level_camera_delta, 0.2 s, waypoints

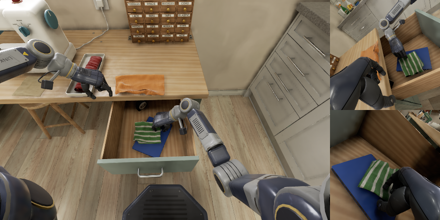R -27 702 357, -11 99 0, -99 -11 1, 16, tips 15 25 124, 15 69 125, 7 43 74, -10 40 66, -22 39 60. L -268 475 405, 5 100 1, -99 5 -16, 35, tips 15 -12 124, 15 -82 125, 7 -44 74, -10 -40 66, -21 -39 59. Base. Head 0 55. Camera 744, 0 82 57, 100 0 0

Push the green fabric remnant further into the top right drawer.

R499503501500500500501t500500500i500500500m500500500r500500499l501500499 L500500500500500500499t500500500i500500500m500500499r500500500l499500499
